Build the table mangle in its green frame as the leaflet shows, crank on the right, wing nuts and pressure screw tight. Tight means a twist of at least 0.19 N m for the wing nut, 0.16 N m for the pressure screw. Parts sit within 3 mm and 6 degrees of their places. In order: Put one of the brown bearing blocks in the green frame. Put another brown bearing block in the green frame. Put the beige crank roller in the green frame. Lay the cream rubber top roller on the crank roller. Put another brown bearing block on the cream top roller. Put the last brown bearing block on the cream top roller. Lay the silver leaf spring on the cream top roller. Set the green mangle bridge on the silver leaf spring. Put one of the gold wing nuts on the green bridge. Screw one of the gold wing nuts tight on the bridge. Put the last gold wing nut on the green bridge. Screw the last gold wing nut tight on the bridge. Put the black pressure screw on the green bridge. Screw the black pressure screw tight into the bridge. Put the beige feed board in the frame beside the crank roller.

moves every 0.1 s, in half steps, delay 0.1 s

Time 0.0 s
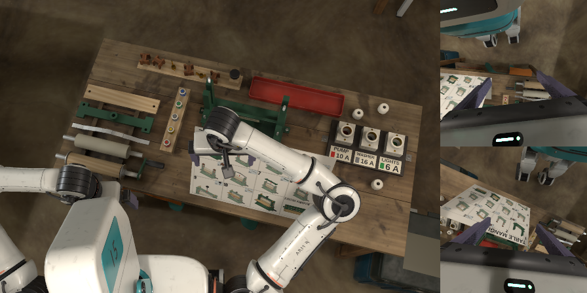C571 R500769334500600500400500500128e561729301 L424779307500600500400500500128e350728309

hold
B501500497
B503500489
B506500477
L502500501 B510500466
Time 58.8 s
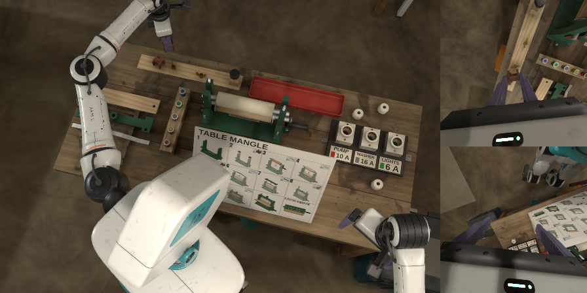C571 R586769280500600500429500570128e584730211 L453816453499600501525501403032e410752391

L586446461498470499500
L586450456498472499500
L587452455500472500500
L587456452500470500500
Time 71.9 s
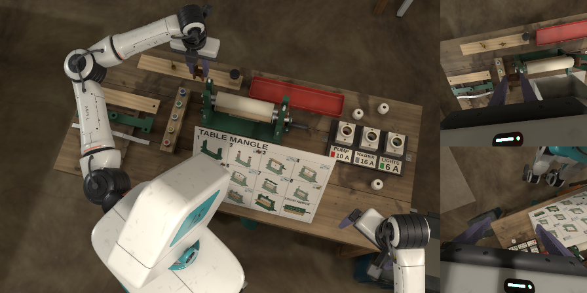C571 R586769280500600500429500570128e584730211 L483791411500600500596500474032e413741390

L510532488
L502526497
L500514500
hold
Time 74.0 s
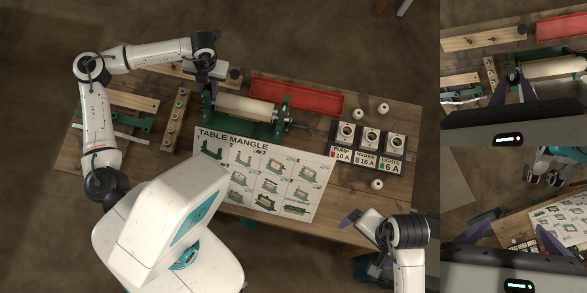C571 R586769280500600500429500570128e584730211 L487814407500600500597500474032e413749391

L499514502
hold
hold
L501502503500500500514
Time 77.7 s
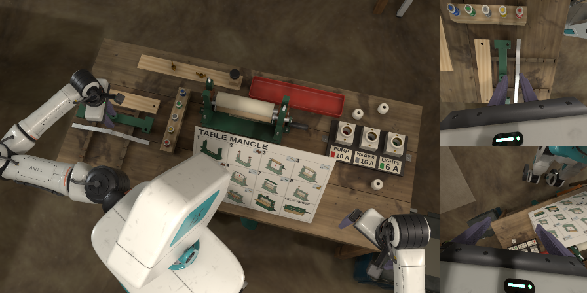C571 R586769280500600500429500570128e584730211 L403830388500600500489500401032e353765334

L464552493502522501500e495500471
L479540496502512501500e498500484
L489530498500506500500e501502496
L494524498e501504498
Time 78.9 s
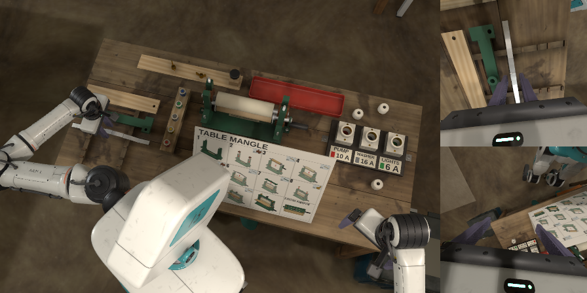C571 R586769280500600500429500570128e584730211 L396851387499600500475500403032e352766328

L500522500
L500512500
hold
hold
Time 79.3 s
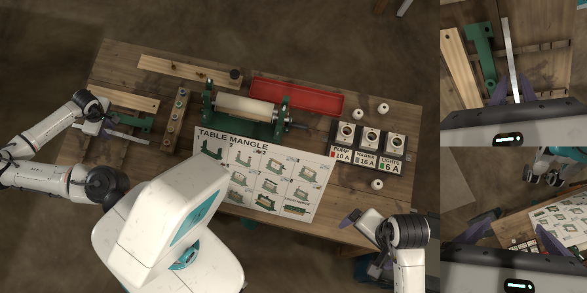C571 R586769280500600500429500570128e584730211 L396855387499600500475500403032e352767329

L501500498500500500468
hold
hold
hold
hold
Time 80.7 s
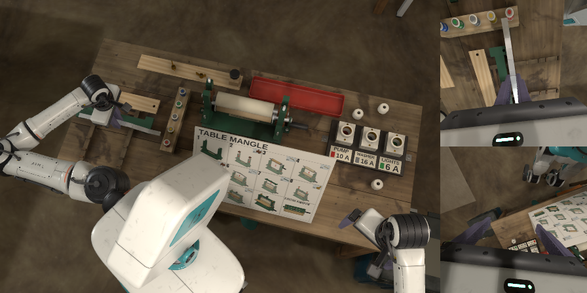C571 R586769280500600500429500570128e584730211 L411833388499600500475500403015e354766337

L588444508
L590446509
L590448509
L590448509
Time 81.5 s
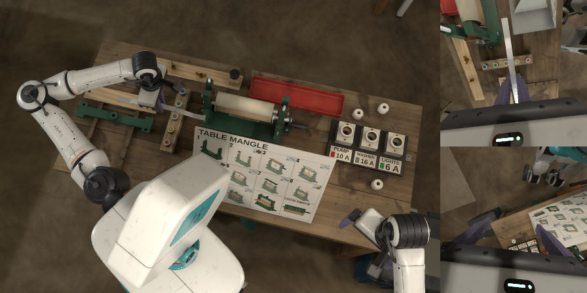C571 R586769280500600500429500570128e584730211 L451810392499600500475500403015e377754374

L593454511e579458547
L593456511e586458540
L594460510
L597460509
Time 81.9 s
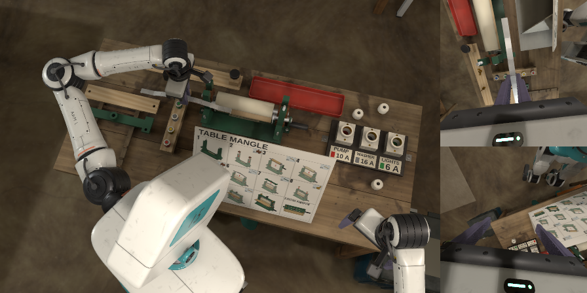C571 R586769280500600500429500570128e584729211 L472800395499600500475499403015e396745386

L597464509
L597468509
L600472511
L600478511502500497500
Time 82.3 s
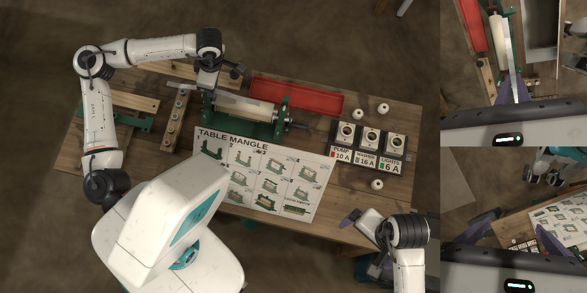C571 R586769280500600500429500570128e584730211 L494792397499600499475499403015e418738391

L596494511
L587510510e580492491
L559526508501500498500
L532534507
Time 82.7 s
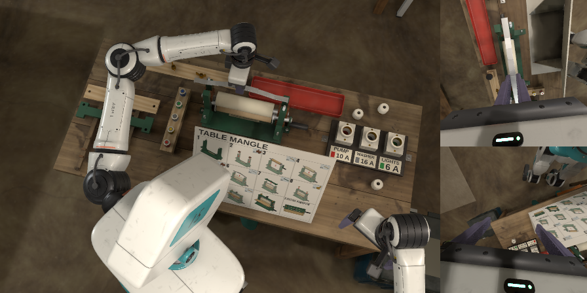C571 R586769280500600500429500570128e584730211 L514792398499600500475499403015e439735390

L511532505
L503524502
L500514500
hold
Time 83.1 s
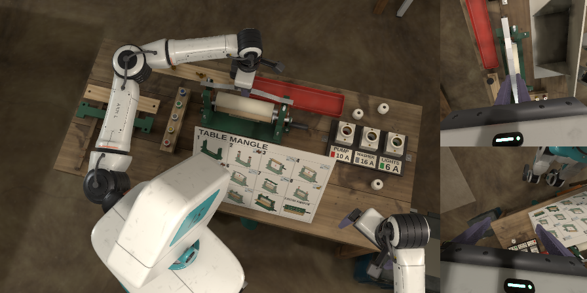C571 R586769280500600500429500570128e584730211 L517799399500600500475500403015e442738390

hold
hold
L498506499
L498516499
L500518500499500502500
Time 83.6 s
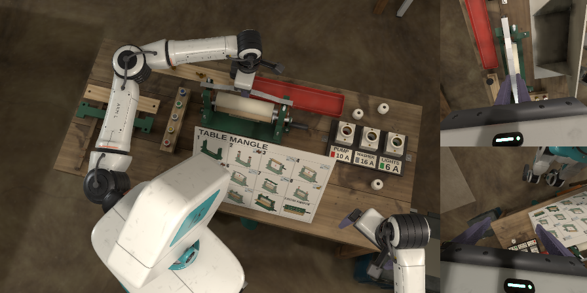C571 R586769280500600500429500570128e584730211 L516800399500600500475500403015e442738390

L500516500
L500520500
L500526500
L500534500
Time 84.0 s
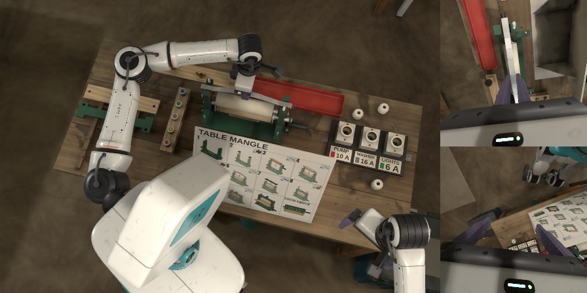C571 R586769280500600500429500570128e584730211 L516805399499600500475499403015e442740390

L500538500
L498532499
L500520500
L500508500
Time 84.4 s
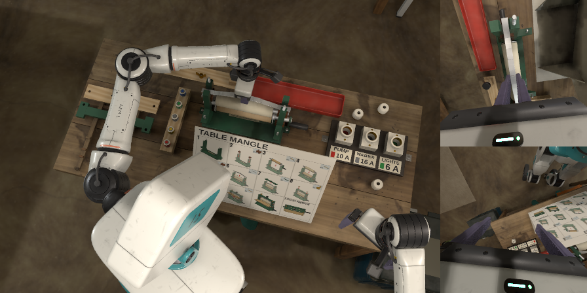C571 R586769280500600500429500570128e584730211 L516812399499600500475500403015e442744391

L500502500
hold
hold
hold
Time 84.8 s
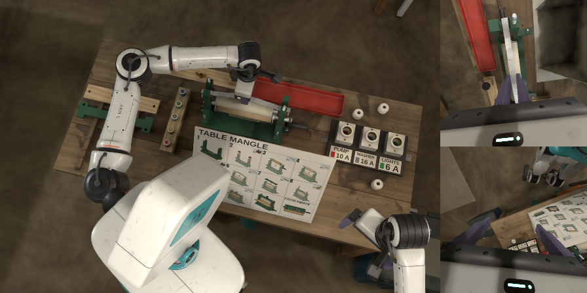C571 R586769280500600500429500570128e584730211 L516813399499600500475499403015e442744391

L500500500500500500515
L500500500500500500513
hold
hold
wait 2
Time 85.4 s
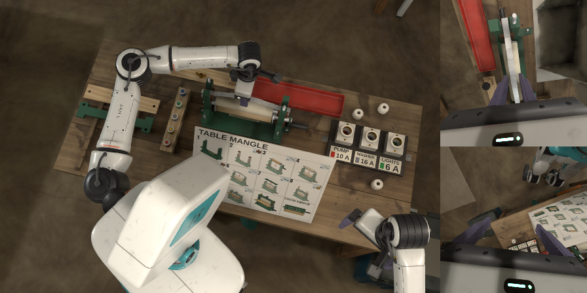C571 R586769280500600500429500570128e584730211 L516813399499600500475499403030e442744391

hold
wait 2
L500478500
L497456501
L481436500
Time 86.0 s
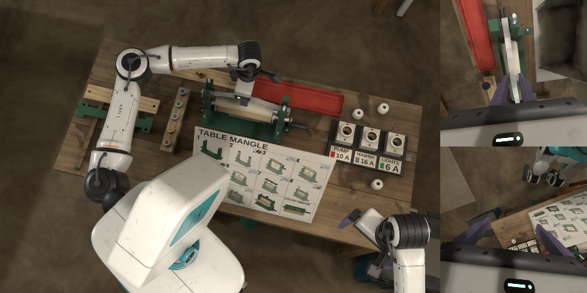C571 R586769280500600500429500570128e584730211 L516811399499600500475499403028e442743391

L461428501500500500504
L434440502
L412462502500500500506e417486503
L402480503e405496499
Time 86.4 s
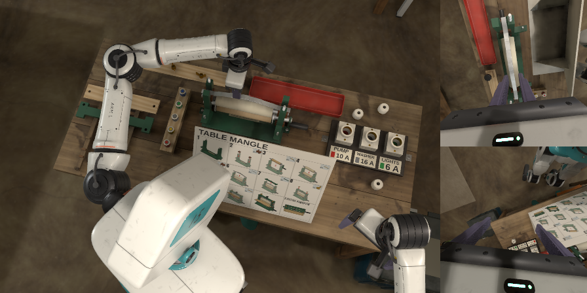C571 R586769280500600500429500570128e584730211 L508797399500600500475500403028e434738391

L398494502499500502506e407508496
L396506501e406516490
L398514502
L398520502
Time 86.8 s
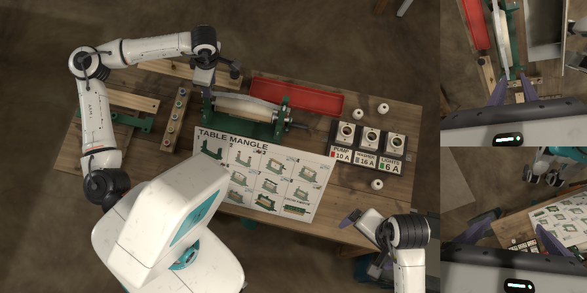C571 R586769280500600500429500570128e584730211 L486795400500600500475500403037e412739390

L398524502499500502504
L401530501
L403534501
L402536503
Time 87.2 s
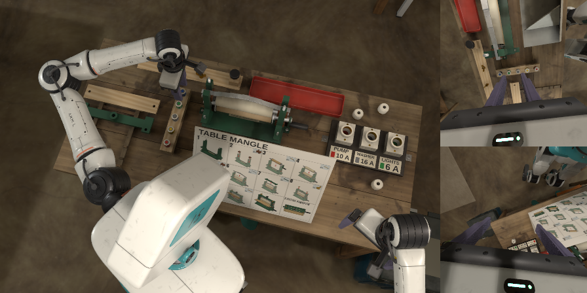C571 R586769280500600500429500570128e584730211 L463800400500600500475500403041e391747384

L403538501499500502504
L405542502
L408546501
L411550501500500500500
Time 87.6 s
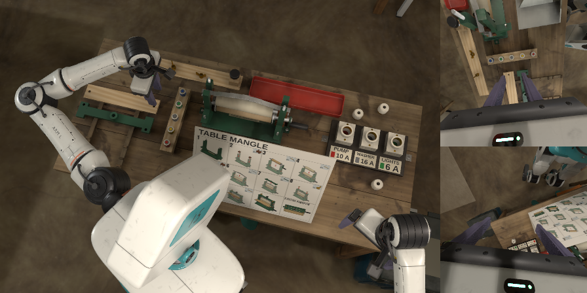C571 R586769280500600500429500570128e584730211 L442809401500600500475500403045e374755372

L412552502e449534433
L414556503
L418558504
L420562502
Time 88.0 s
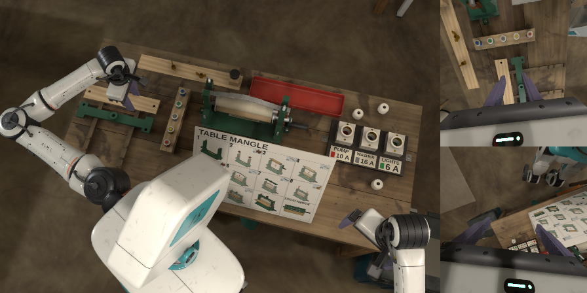C571 R586769280500600500429500570128e584730211 L422821401501600500475500403045e362762357

L423566500e476518446
L432566501
L446560502
L461546501
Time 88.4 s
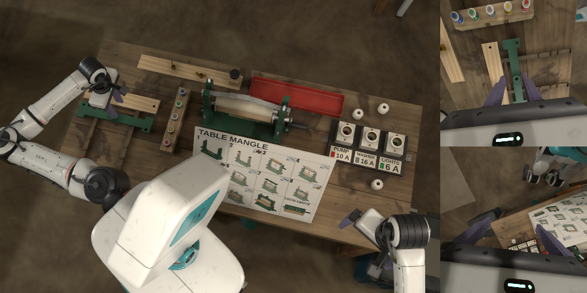C571 R586769280500600500429500570128e584730211 L406835401501600500475500403045e356766345

L478532500
L490526501
L494522501
L497512501
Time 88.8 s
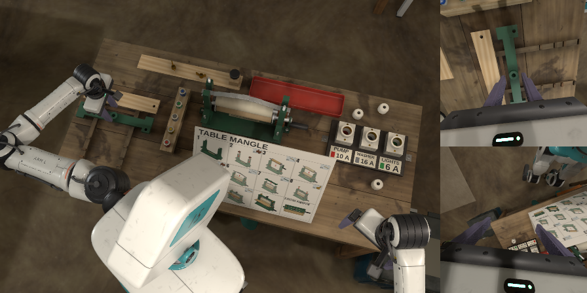C571 R586769280500600500429500570128e584730211 L400844401500600500475500403045e355765342

hold
hold
hold
hold
L503516499e502508501
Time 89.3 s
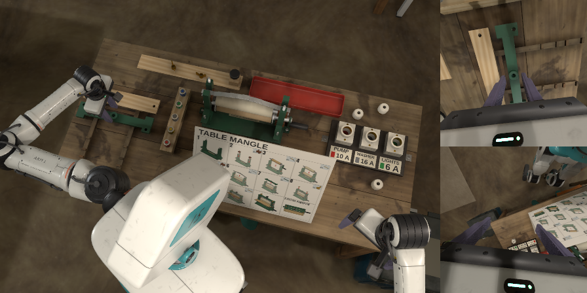C571 R586769280500600500429500570128e584730211 L399845401500600500475500403045e355765342

L504532498
L503538499
L500538500
L500532500
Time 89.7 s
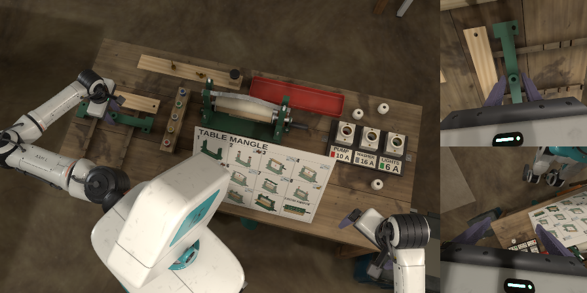C571 R586769280500600500429500570128e584729211 L400852401500600500475500403045e356766343

L500524500
L502512501
hold
hold
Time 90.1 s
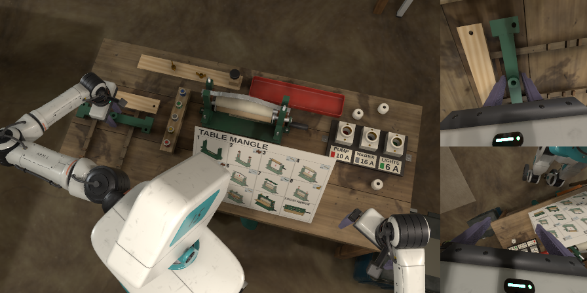C571 R586769280500600500429500570128e584730211 L400856401500600500475500403045e356765345

L500500500500500500460
L500500500500500500460
L500500500500500500460
hold
hold
L498500499500500500468
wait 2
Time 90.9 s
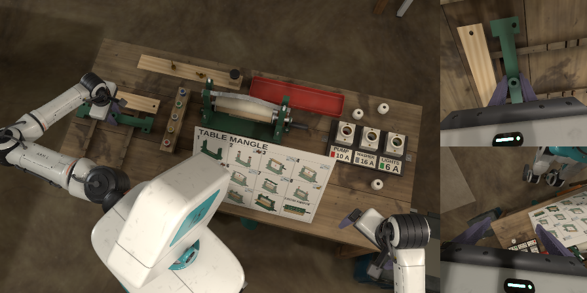C571 R586769280500600500429500570128e584729211 L400856401500600500475500403032e356765345

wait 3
L500476500e497506491
L504450498e494506484
L527428492e497502491
L550418478e498496499
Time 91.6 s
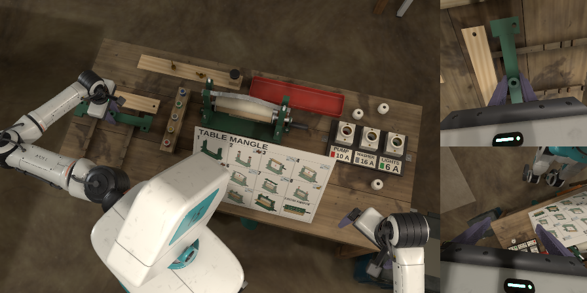C571 R586769280500600500429500570128e584730211 L400850401500600500475500403032e356766343

L568418473e506496516
L576422471e512496529
L583424473e517492543
L586426478e524490554
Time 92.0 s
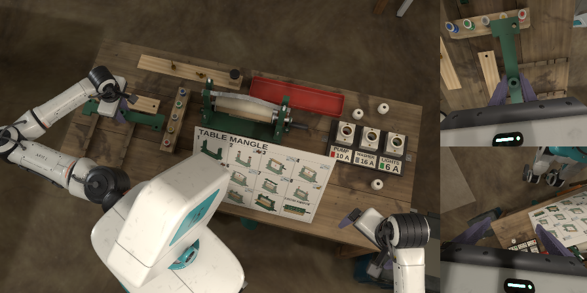C571 R586769280500600500429500570128e584730211 L415834395499600500475500403032e357765346

L590430483
L591432489
L595434491
L595436494
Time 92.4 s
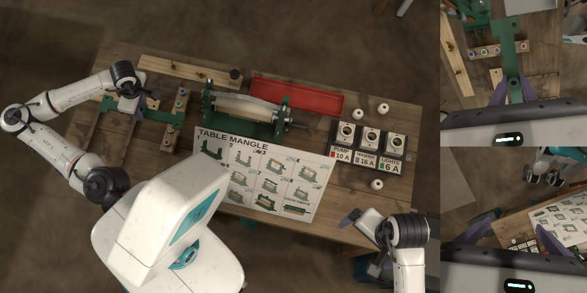C571 R586769280500600500429500570128e584729210 L435820391499600500475500403032e365761361

L598438497
L598440500
L599442503
L599446506
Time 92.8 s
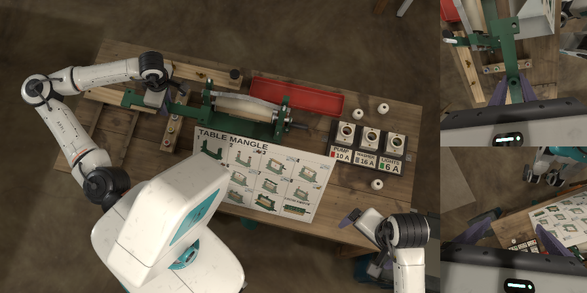C571 R586769280500600499429500570128e584729211 L456808391499600499475499403032e381752377

L600448508
L600450508
L600454511e594456524
L602458512e597458516
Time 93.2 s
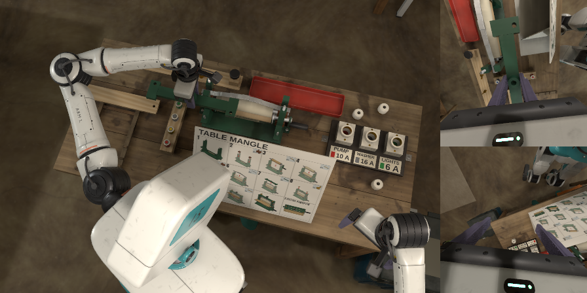C571 R586769280500600500429500570128e584729211 L478798393499600499475499403032e402742388

L604460516e599466510
L604464516e600472504
L602474520e598480497
L598484519e594488492
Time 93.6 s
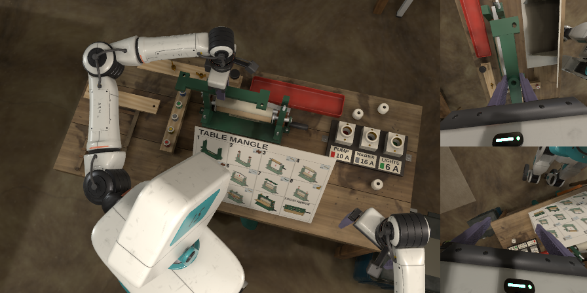C571 R586769280500600500429500570128e584730211 L502791396499600499475499403032e425735390

L574502515e572498493
L548516510e542506494
L522522507e520510499
L505518503e502508501
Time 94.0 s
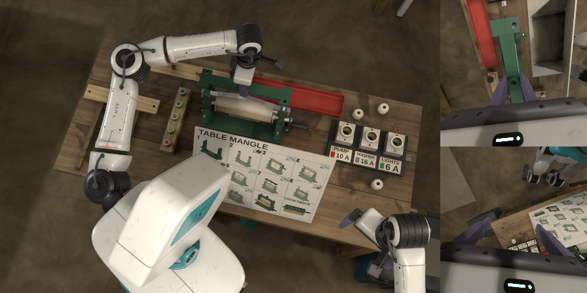C571 R586769280500600500429500570128e584730211 L517794399500600499475499403032e442734389

L497506501e494502501
Le497500501
hold
hold
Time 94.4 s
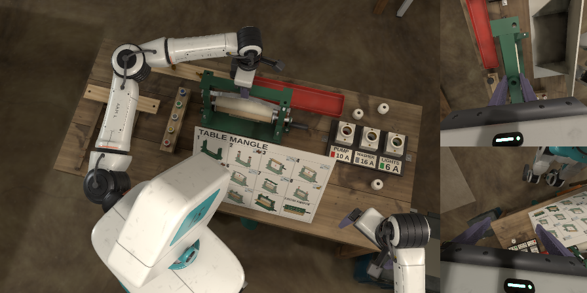C571 R586769280500600500429500570128e584730211 L517796399500600500475500403032e442736389

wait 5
L502500497
L502508497
L501512498
L500508500
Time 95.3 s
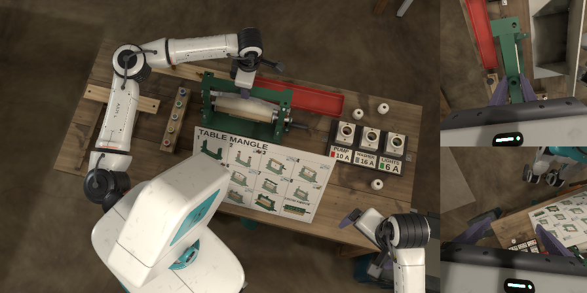C571 R586769280500600500429500570128e584730211 L517798399500600500475500403032e443737389

L499508497
L499510497
L498510499
L498508499
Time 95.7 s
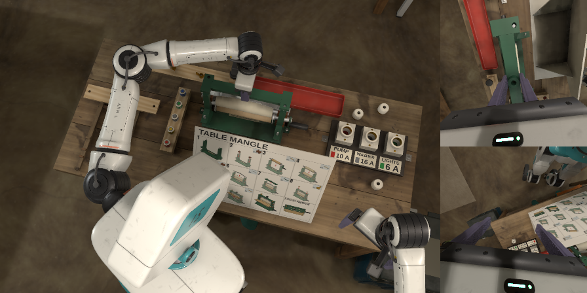C571 R586769280500600500429500570128e584730211 L517802399500600500475500403032e442738390

L501508498
L501508498
L501502498
L498496499
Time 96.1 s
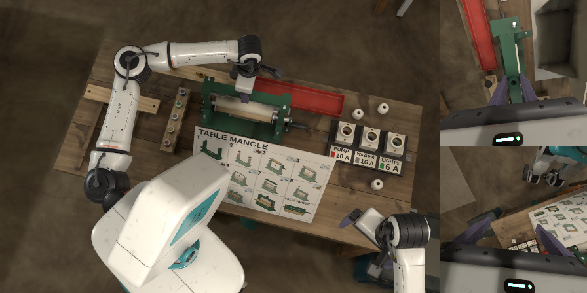C571 R586769280500600500429500570128e584730211 L517806399500600500475500403032e442740390

hold
hold
L501500498500500500514
L501500498500500500512
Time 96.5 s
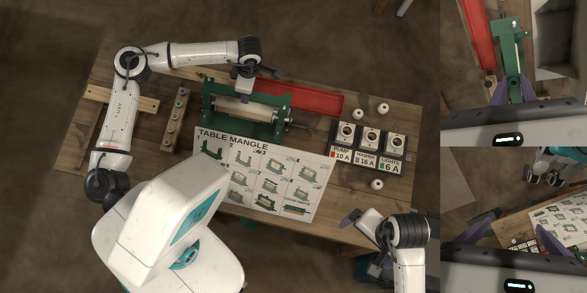C571 R586769280500600500429500570128e584730211 L517806399500600500475500403032e442740390

hold
hold
L498500499
hold
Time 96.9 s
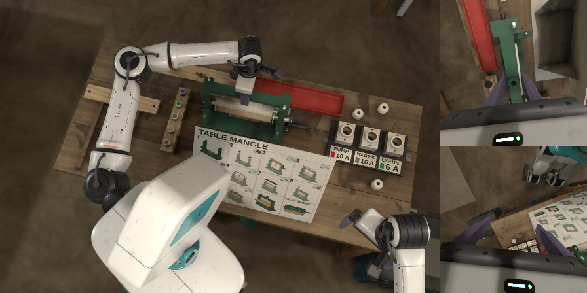C571 R586769280500600500429500570128e584730211 L517806399500600500475500403044e442740390

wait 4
L500502500
hold
hold
hold
